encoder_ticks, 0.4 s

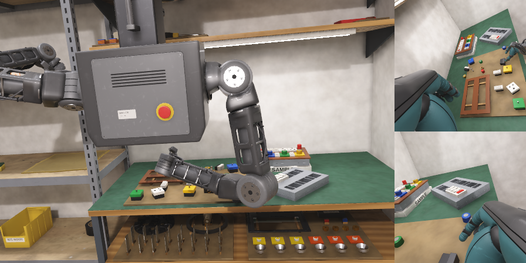R joints -11 13 -61 116 -61 -115 156, 300 -112 68, 73 -9 -68, -13 -99 0, 34, tips 15 13 125, 15 81 126, 7 43 74, -10 40 66. L joints 63 117 -46 127 136 -70 -46, 321 383 419, 1 1 -100, -51 86 0, 96, tips 15 12 123, 21 -106 124, 4 -106 125, -13 -107 122. Torso joints 468. Base. Camera -924 -256 538, 97 13 -21, 12 -99 -8
1920,2201,1359,3373,1350,739,3823,34,15,13,125,15,81,126,7,43,74,-10,40,66,2764,3375,1519,3494,3597,1247,1522,96,15,12,123,21,-106,124,4,-106,125,-13,-107,122,468,0,0,2048

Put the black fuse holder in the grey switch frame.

1875,2162,1395,3328,1308,785,3844,34,15,13,125,15,81,126,7,43,74,-10,40,66,2765,3375,1520,3493,3598,1247,1522,96,15,12,123,21,-106,124,4,-106,125,-13,-107,122,468,0,0,2048
